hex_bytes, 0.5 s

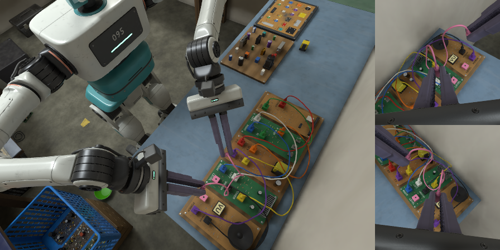R -22 518 85, 67 74 -2, 9 -10 -99, 10. L 54 518 182, 20 74 -64, -98 10 -18, 10. Base. Camera 745, -9 89 45, 100 10 0

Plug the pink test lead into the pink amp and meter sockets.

4EB761B6F7AAA8A9DEFF65AB9BEC0884DA9E600FF6800800800
